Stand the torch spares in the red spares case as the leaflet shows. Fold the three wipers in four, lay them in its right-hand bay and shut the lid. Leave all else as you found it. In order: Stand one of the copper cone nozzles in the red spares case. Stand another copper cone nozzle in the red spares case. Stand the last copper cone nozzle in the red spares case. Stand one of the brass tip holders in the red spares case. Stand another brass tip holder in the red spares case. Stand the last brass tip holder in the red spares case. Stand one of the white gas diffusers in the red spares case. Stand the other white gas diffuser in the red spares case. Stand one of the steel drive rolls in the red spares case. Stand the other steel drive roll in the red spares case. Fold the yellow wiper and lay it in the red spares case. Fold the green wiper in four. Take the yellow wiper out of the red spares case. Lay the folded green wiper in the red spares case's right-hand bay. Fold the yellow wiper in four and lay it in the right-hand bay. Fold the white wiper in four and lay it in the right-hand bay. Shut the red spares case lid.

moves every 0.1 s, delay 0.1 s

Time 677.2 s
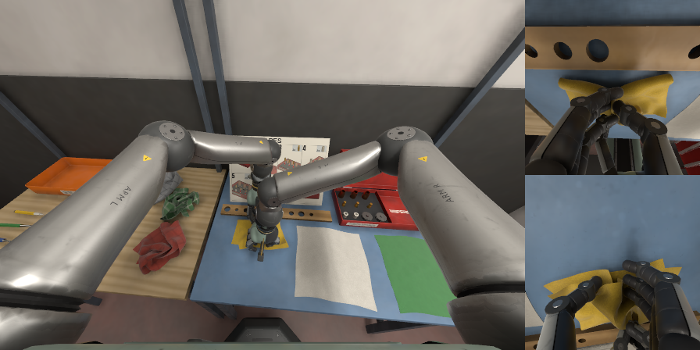C545 R499662323491599506401490506029t500476645i523523646m500523646r477523647e570555322 L495656342494593464599500485000t500509644i523506644m500492648r477504644e453552321 E500545

R495501499
R494500499
R494500499t500499501
R494500499
R495500499
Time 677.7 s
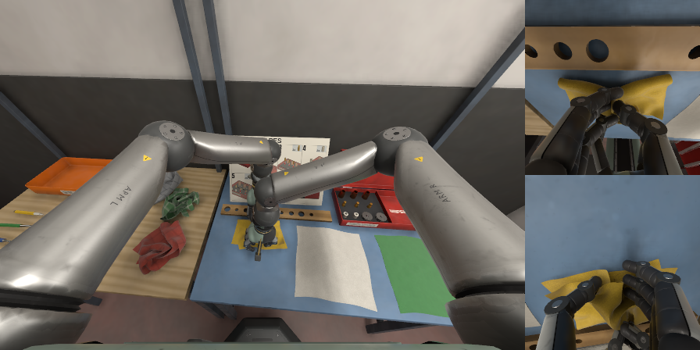C545 R496662323491599506401490506030t500475645i523523646m500523646r477523647e567556322 L495656342494593464599500485000t500509644i523506644m500492648r477504644e453552321 E500545

R496501499
hold
hold
Rt500501500
Rt500505500i500496500m500496500r500496500
Rm500495500r500495500
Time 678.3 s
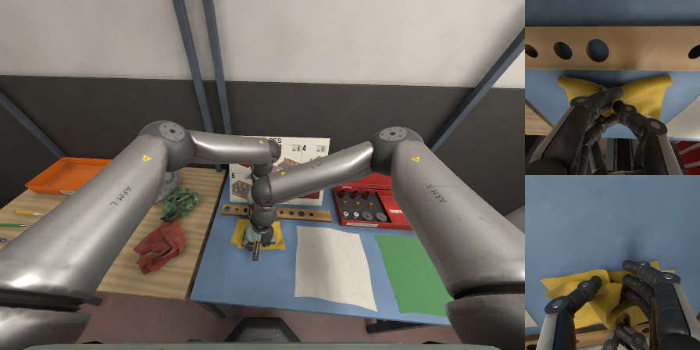C545 R495662323491599506401491506029t500475645i523522646m500522646r477522647e566556322 L495656342494593465599500485000t500509644i523506644m500492648r477504644e453552321 E500545

R499500499t500505500i500496500
Rt500505500i500496500m500495500r500495500
Rt500505500i500496500m500495500r500495500
R500500499t500505500i500496500m500495500r500495500
R500501499t500505500i500496500m500495500r500495500
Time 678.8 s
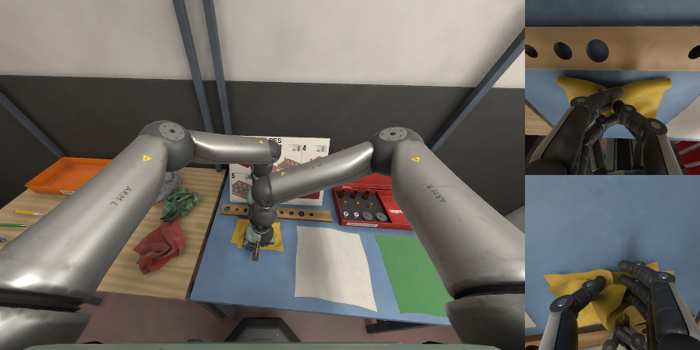C545 R495662323490599506401490506014t500483645i523516646m500515647r477515647e567556322 L495656342494593464599500485000t500509644i523506644m500492648r477504644e453552321 E500545

Rt500505500i500496500m500495500r500495500
Rt500504500i500496500m500495500r500495500
Rt500504500i500496500m500495500r500495500
Rt500504500i500496500m500495500r500495500
Rt500504500i500495500m500495500r500495500
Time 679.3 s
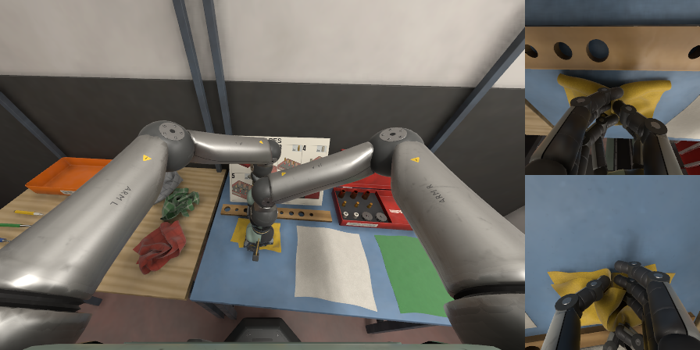C545 R495662323490599506401490506003t500489645i523511646m500509647r477508647e567556322 L495656342494593464599500485000t500509644i523506644m500491648r477504644e453552321 E500545

Rt500504500i500495500m500494500r500494500
Rt500505500i500495500m500493499r500494499
Rt500501500i500495500m500498499r500494499
Ri500495500
Ri500495500
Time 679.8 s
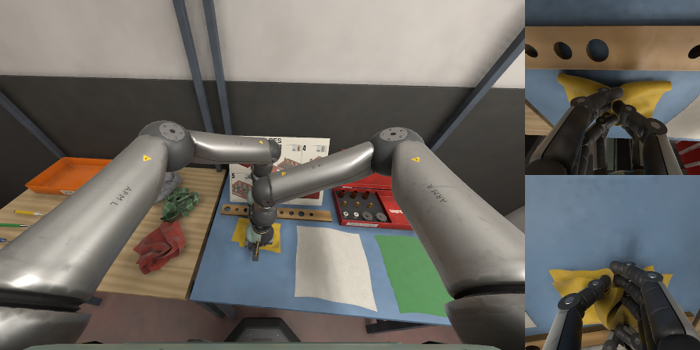C545 R495662323490599506401490506002t500489646i523504647m500509648r477503647e567556322 L495656342494593465599500485000t500509644i523506644m500491648r477504644e453552321 E500545

Rt500505498i500499499m500495498r500498499
Rt500509496i500499498m500492497r500496498
Rt500513494i500497497m500490496r500494497
Rt500513494
hold
hold
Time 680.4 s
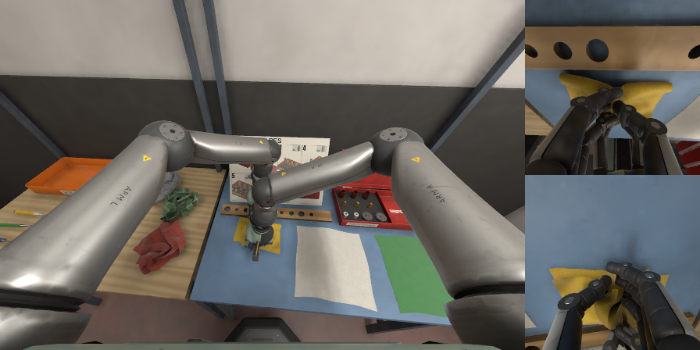C545 R495662323490599506401490506001t500490645i523499644m500509648r477502646e567556322 L495656342494593464599500485000t500509644i523506644m500491648r477504644e453552321 E500545

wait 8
R500499499 L500498498
R500497499501500499500 L500498498501500500500
R499494499502500498500 L499497498503499500500
R498491498502500498500t500512495 L499496498504498499500
R498489498502500497500 L499495498504498499500
R499489498503500497500 L499494498504498499500
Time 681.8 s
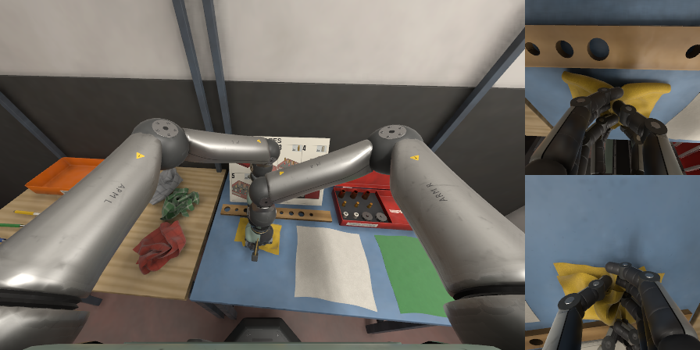C545 R495660322493599508400492506001t500491645i523499644m500510648r477501646e564553322 L495655342496595468599500487000t500509644i523506644m500491648r477504644e449550321 E500545

R500488498503500497500 L500494499504498499500
R499489498503500497500 L500494499504498499500
R499489498503500497500t500511495 L500494499504498500500
R499489498504501497500 L500494498504498500500
R499489498504500497500 L500493498504498499500
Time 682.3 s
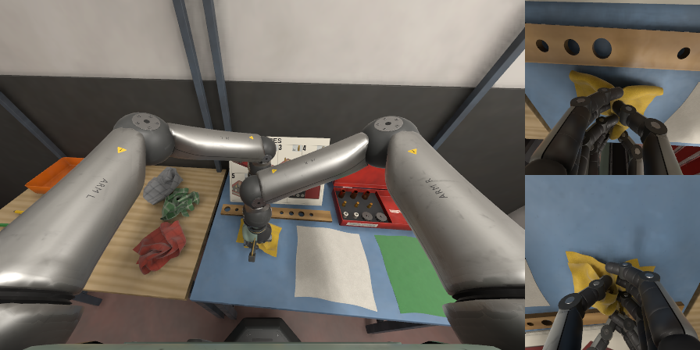C545 R495654322498599514400497506001t500491645i523499644m500510648r477501646e559549322 L496652342497597476600500491000t500509644i523506644m500491648r477504644e443548322 E500545

R499490497503500498500 L500493499504498499500
R500492498502500498500 L500495499503499500500
R500494499502500499500 L500497499
R500497499
Ri500500501
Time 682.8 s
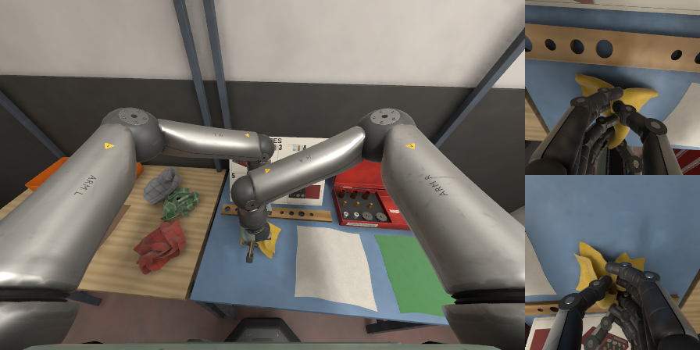C545 R495650322501598519400500506001t500491645i523499644m500510648r477501646e557546322 L496650342499598480600500493000t500509644i523506644m500491648r477504644e440546321 E500545

L500499499501499500500
hold
L500499499500500500500
hold
hold
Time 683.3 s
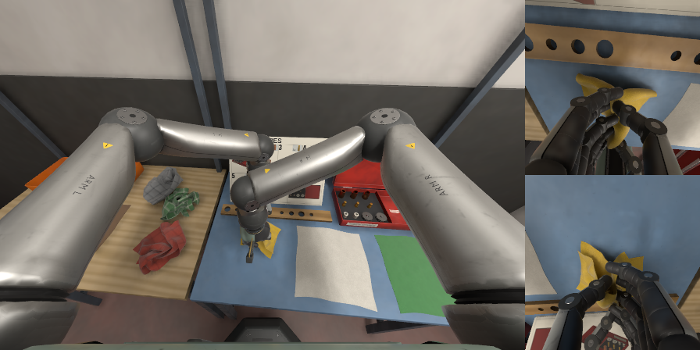C545 R495650322501598519400500506001t500491645i523499645m500510648r477501646e557546322 L496650342499598481600500493000t500509644i523506644m500491648r477504644e440546321 E500545

R500498499 L501499498m500510496
R500490499e499490499 L500492498
R500482498e500479498 L500485499501499500500
R500479498e498473496 L500481499
R500479498e500477496 L500480499
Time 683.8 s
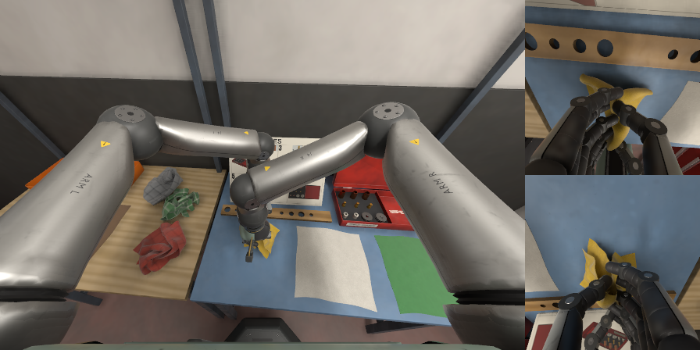C545 R495646321501598519400500506001t500491645i523499645m500510648r477501646e556539321 L496646342499598481600500494000t500509644i523506644m500491648r477504644e439543321 E500545

R500479499 L500480499e503482497
R500480500 L501480500t500491496
R500481499 L501481499
R500482499e500481495 L500482499
R500484499e498478494 L500484499
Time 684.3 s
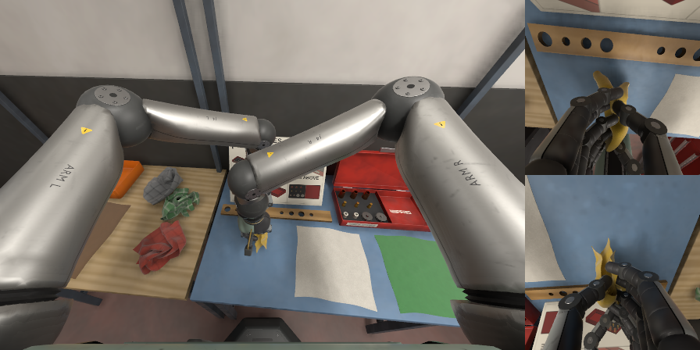C545 R494635322501598519400500506001t500491645i523499645m500510648r477501646e557530319 L496635342499598481600500494000t500509644i523506644m500491648r477504644e438535320 E500545

R500485498e499481494 L500485499
R501487498 L500487499
R501488499500498500500 L500489499500499500500e502492498
R502489499500496500500 L500490499500496500500e501489497
R504490498500493500500 L499490498500493500500e499490497
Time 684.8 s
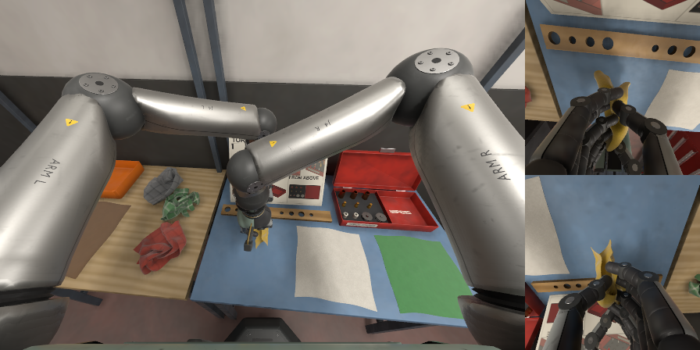C545 R495628322501598519400500504001t500491645i523499645m500510648r477501646e558523317 L496629342499598481600500496000t500509644i523506644m500491648r477504644e438529318 E500545

R506490498500491500500 L498491497500491500500
R506490498500489500500 L498491498500488500500
R507491498500486500500 L498491497500486500500
R509492498500484500500 L497492497500484500500
R510492499500483500500 L497493496500483500500
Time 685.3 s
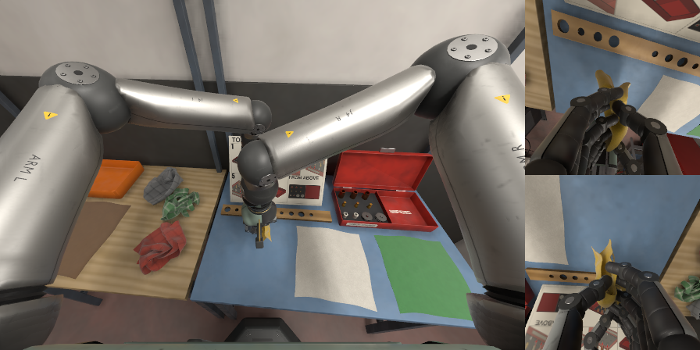C545 R498623321497598519402500483001t500491645i523499645m500510648r477501646e567520315 L495624341503598481599500517000t500509644i523506644m500491648r477504644e433528317 E500545

R510493499500483500500 L497493495500483500500e488498498
R510494499500483500500 L497494495500482500500e489493496
R510495499500482500500 L497495494500482500500e489496497
R509495499500483500500 L498496494500484500500
R509496500500485500500 L499496494500485500500
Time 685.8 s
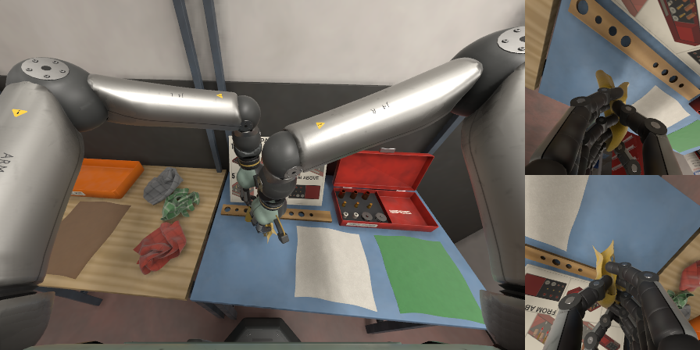C545 R503620321491598517413500451001t500491645i523499645m500510648r477501646e577518313 L494621339509598483587500549000t500508644i523506644m500491648r477504644e425527316 E500545

R508497500500486500500 L499498494500486500500
R507497500500486500500 L499498494500486500500
R507498500500487500500 L499497493500486500500
R507498500500487500500 L499497493500487500500
R507497500500486500500 L499498493500487500500
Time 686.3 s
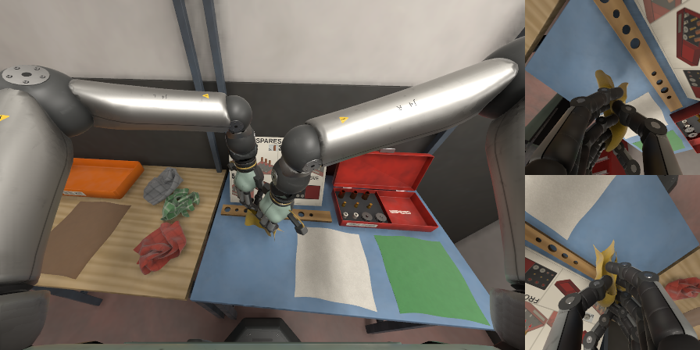C545 R508619322487598513429500430001t500491645i523499645m500510648r477501646e585519311 L493620336513598486571500570000t500508644i523506644m500491648r477504644e419529315 E500545

R507497500500487500500 L500498493500487500500
R506498500500488500500 L500498492500487500500
R506498500501488500500 L500498492500487500500
R506498501501488500500 L501498493500488500500
R505498500500488500500 L501498493500489500500
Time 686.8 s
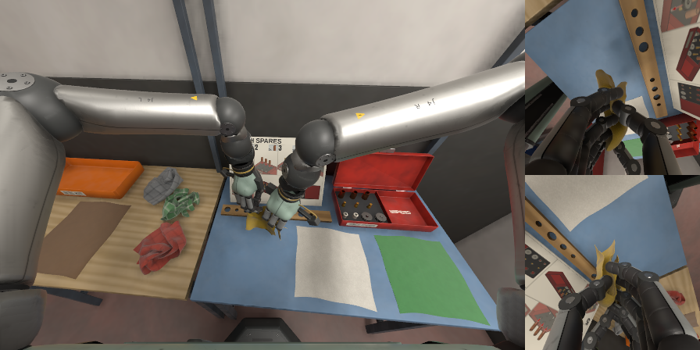C545 R511618323484598510448500415001t500491645i523499645m500510648r477501646e591519309 L493619333516598490552500586000t500508644i523506644m500491648r477504644e415531314 E500545

R505498500500489500500 L501498493500489500500
R504499500500490500500 L501499493500490500500
R504499500500490500500 L501499493500490500500
R504499500500490500500 L501499493500490500500
R504498500500491500500 L501499493500491500500
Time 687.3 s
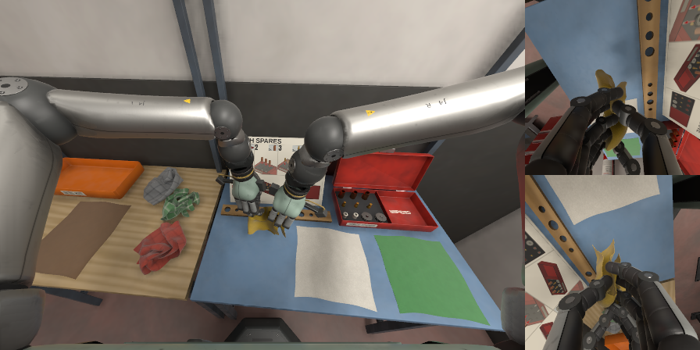C545 R514618323482598506467500406001t500491645i523499645m500510648r477501646e595520308 L494618330518598493533500594000t500508644i523506644m500491648r477504644e413532314 E500545

R503498500500491500500 L501499493500491500500
R503499500500492500500 L501499494500491500500
R503499500500492500500 L501499494500492500500e499497499
R503499500500492500500 L502499494500493500500e501498500
R502499500500492500500 L502499494501492500500
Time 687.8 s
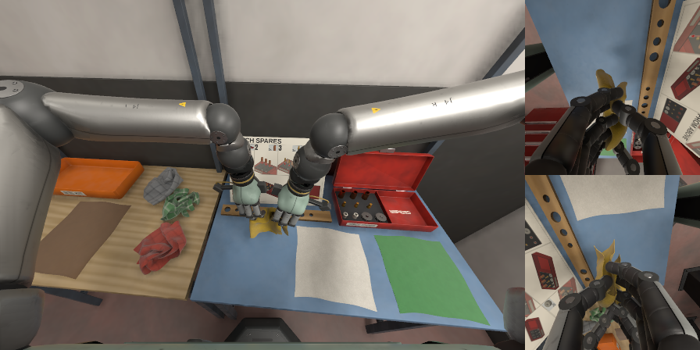C545 R515618324481598503483500402001t500491645i523499645m500510648r477501646e597520307 L495618327519598496518500598000t500508644i523506644m500491648r477504644e412532313 E500545

R502499500500492500500 L502500494500492500500
R502499500500493500500 L501499494500493500500
R501499500501496500500 L501499496500496500500
hold
hold
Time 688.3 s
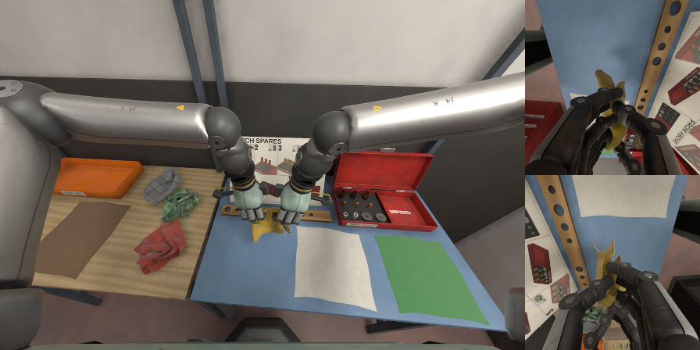C545 R516618324481598501494500400001t500491645i523499645m500510648r477501646e598520306 L496618325519598499506500600000t500508644i523506644m500491648r477504644e412533314 E500545

hold
hold
hold
hold
hold
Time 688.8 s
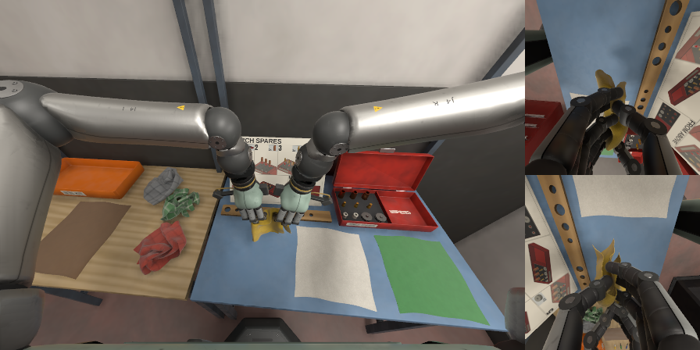C545 R516618324481598502494500400001t500491645i523499645m500510648r477501646e598520306 L496618325519598499506500600000t500508644i523506644m500491648r477504644e412533314 E500545

hold
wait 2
B500497499
B500490498
B499480496
B498470494
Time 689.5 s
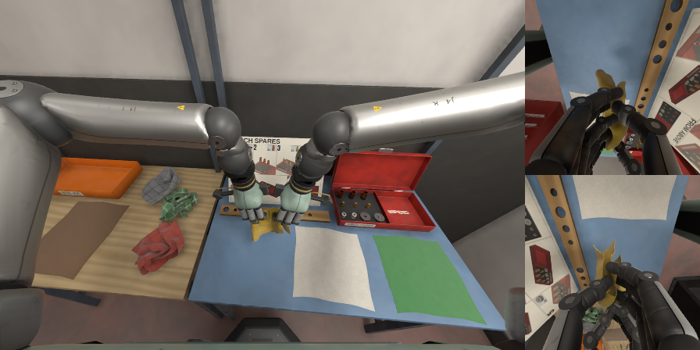C545 R517618324481598502494500400001t500491645i523499645m500510648r477501646e600520306 L496618325520598499506500600000t500508644i523506644m500491648r477504644e414533314 E500545

B498462492
R505499498 L504499498 B498454490
B497447488
B496442487
B496439486
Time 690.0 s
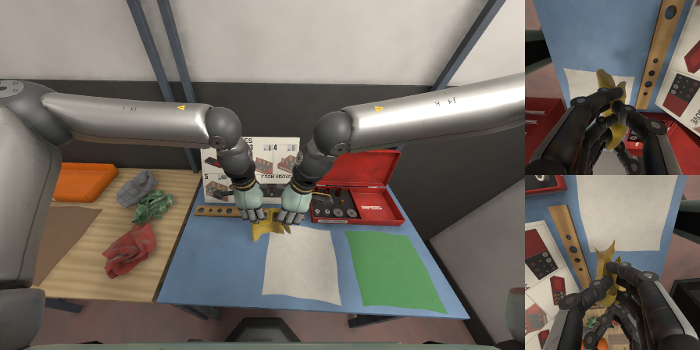C545 R517618324481598502494500400001t500491645i523499645m500510648r477501646e598520306 L496618325519598499506500600000t500508644i523506644m500491648r477504644e412533313 E500545

B497436486
B497434486
B496433485
B496434485
B496438486
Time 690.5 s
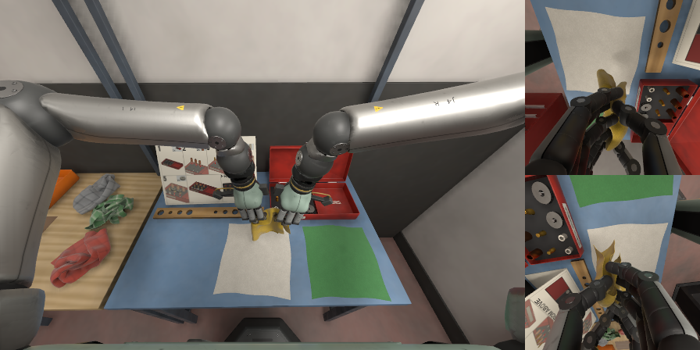C545 R516618324481598501494500400001t500491645i523499645m500510648r477501646e597520306 L496618325519598499506500600000t500508644i523506644m500491648r477504644e411533313 E500545

B497442487
B497447489
B497453490
B498461491
B499470493
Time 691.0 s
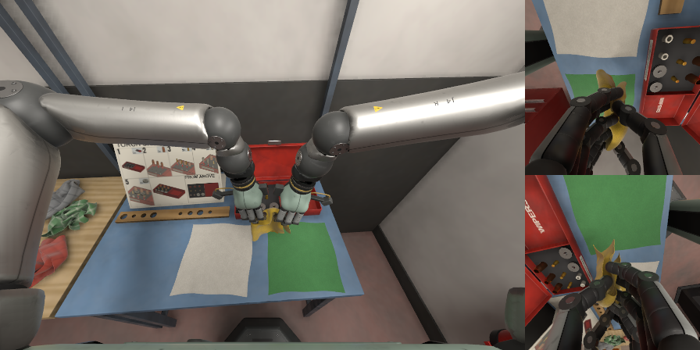C545 R516618324481598502494500400001t500491645i523499645m500510648r477501646e597520306 L495618325519598499506500600000t500508644i523506644m500491648r477504644e410533314 E500545

B499478495
B499487497
hold
hold
hold
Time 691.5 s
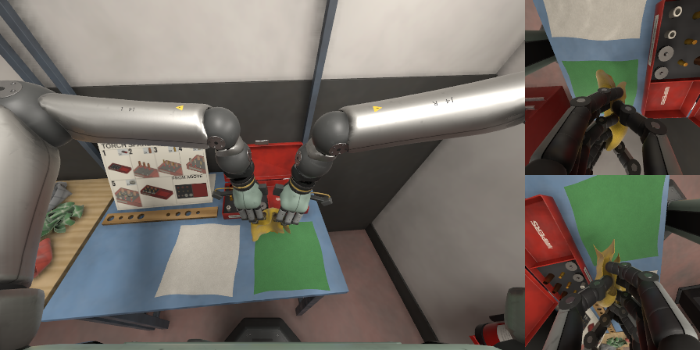C545 R516618324481598502494500400001t500491645i523499645m500510648r477501646e597520307 L495618325519598499506500600000t500508644i523506644m500491648r477504644e411533314 E500545

hold
hold
hold
hold
hold
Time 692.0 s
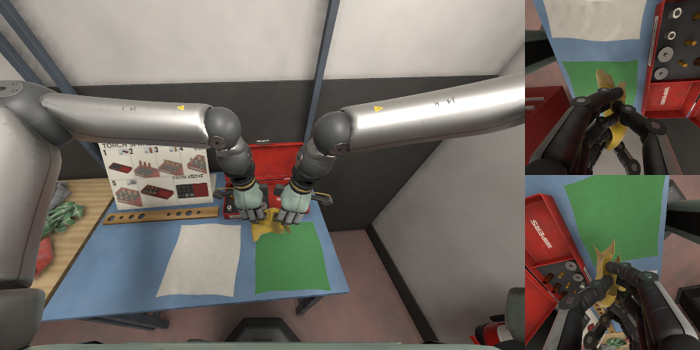C545 R516618324481598502494500400001t500491645i523499645m500510648r477501646e597520306 L496618325519598499506500600000t500508644i523506644m500491648r477504644e411533314 E500545

hold
R505500504501499500500 L505499504502499500500
R511500510503497500500 L511499509503497500500
R515500514504497500500 L514499511504497500500
R515499514504498500500 L515499512504497500500
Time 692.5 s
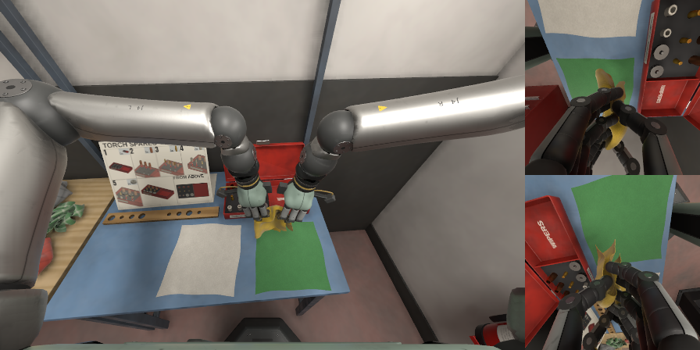C545 R520618329481598504497504400001t500491645i523499645m500510648r477501646e601521305 L500618329519598503503496600000t500508644i523506644m500491648r477504644e416533315 E500545

R515499515504498500500 L515499514505497500500
R515499517505497499500 L515499516505498500500
R515499520506497499500 L515499518506498500500
R515499521506498500500 L514499519506497500500
R514500523507498500500 L514499521507497500500
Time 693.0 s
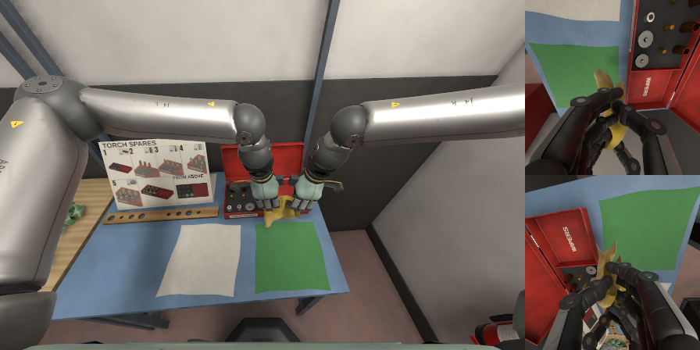C545 R529618339481597513501513401001t500491645i523499645m500510648r477501646e606522302 L508618339518597513499487599000t500508644i523506644m500491648r477504644e425532317 E500545

R513500524507498500500e505501497 L513500523507498500500
R511499526508498500500 L510500524508498500500
R509499527508498500500r500496498 L508500525508498500500
R507501527508498500500 L508500525508498500500
R507502527508498500500 L507501526508498500500
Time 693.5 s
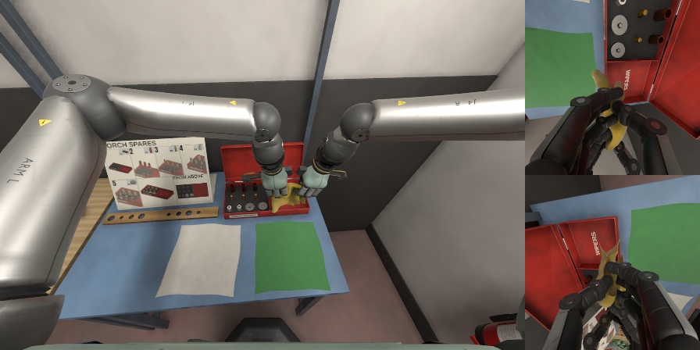C545 R534618355479595525505527404001t500491645i523499645m500510648r477501646e609524301 L514619354517595527495474596000t500508644i523506644m500491648r477504644e433532319 E500545

R506502526508499500500 L506502525508498501500
R505501526508499500500 L505502524508498501500e514501501
R504502523507499500500 L504502522507499501500e511499500
R502502522507499500500 L502501522507499501500e510503501
R501501521507499500500 L501501520507499500500e507504501
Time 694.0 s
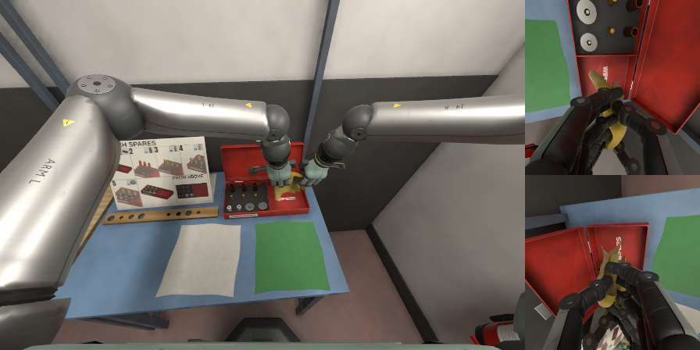C545 R537620369479590537507539408001t500491645i523499645m500510648r477501646e609527302 L517620368514591540493461592000t500508644i523506644m500491648r477504644e439533319 E500545

R500502519506500500500 L500503518506499500500
R499502517505500500500e494504506 L499502517505499501500
R499501515505500500500e494502505 L499501515505499501500
R499500509 L499500509
hold
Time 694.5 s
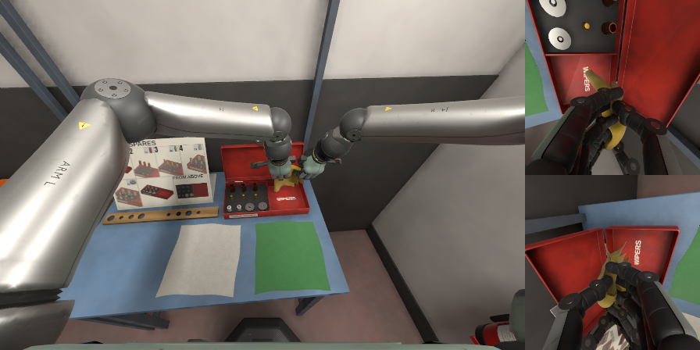C545 R537621378478587544508547412001t500491645i523499645m500510648r477501646e607529303 L517621377512587547492453588000t500508644i523506644m500491648r477504644e443534319 E500545

hold
hold
hold
hold
hold
